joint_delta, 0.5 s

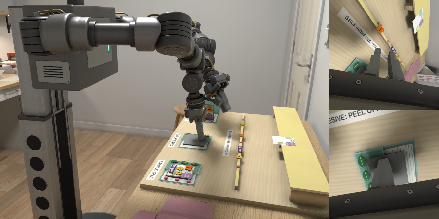R joints 93 -3 -115 89 -65 -7 5, 516 -1 41, 18 -1 -98, -4 -100 0, 0. L joints 87 34 -102 107 -38 -22 9, 599 88 128, 47 -48 -74, 42 -62 66, 16. Torso joints 730. Base. Camera 603 -1050 474, -20 93 -30, 98 21 0

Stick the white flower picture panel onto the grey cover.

R500501501500499499499500 L397452558401678435502500 B500500500
